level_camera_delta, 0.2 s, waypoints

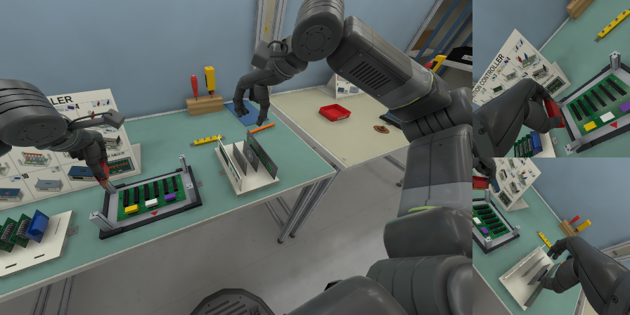R 42 233 389, 0 100 0, -68 0 74, 46, tips 15 16 124, 24 77 125, 6 78 125, -10 40 66, -21 40 60. L -337 335 294, -7 99 -11, 38 -8 -92, 20, tips 15 -23 124, 14 -72 125, 6 -45 63, -10 -42 56, -22 -42 51. Base. Camera 503, 2 70 71, 100 -2 0

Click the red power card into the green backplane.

R500500500500500500499t500500500i500500500m500500500r500500499l500500500 L508547504500500499484t503471491i505528491m500500500r500500500l500500500 B500500500
